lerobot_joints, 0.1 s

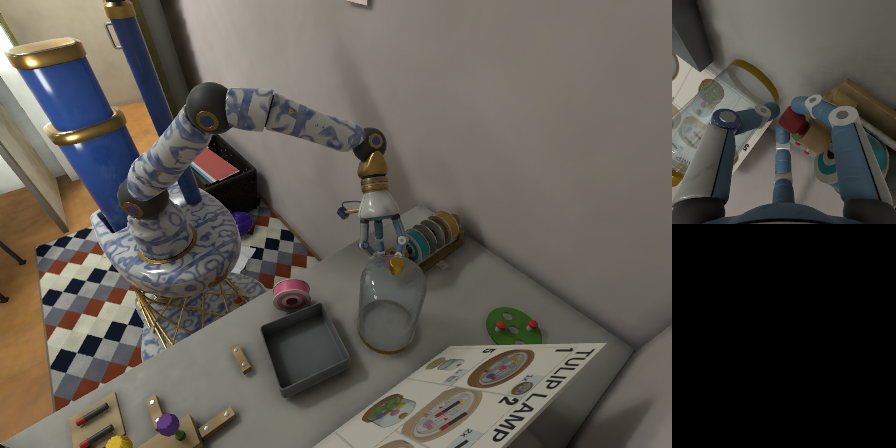R joints -36 40 9 73 -53 69 -10, 615 264 57, 55 -41 -72, 36 90 -24, 20, tips 0 -14 145, 19 7 146, -18 9 147. Torso joints 287. Camera 862 -148 611, -50 53 -69, 73 68 -1
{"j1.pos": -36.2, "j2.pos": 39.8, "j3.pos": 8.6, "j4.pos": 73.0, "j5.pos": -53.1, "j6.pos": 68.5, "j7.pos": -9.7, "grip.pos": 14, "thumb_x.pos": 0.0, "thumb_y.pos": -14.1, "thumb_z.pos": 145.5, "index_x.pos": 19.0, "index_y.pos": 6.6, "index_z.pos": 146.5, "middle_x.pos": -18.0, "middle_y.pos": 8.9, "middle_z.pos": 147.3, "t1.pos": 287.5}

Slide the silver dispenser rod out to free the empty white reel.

{"j1.pos": -36.3, "j2.pos": 39.8, "j3.pos": 8.5, "j4.pos": 72.8, "j5.pos": -53.1, "j6.pos": 68.7, "j7.pos": -9.6, "grip.pos": 0, "thumb_x.pos": 0.0, "thumb_y.pos": -1.7, "thumb_z.pos": 139.4, "index_x.pos": -3.8, "index_y.pos": -1.2, "index_z.pos": 134.6, "middle_x.pos": 6.3, "middle_y.pos": -3.7, "middle_z.pos": 133.2, "t1.pos": 287.5}
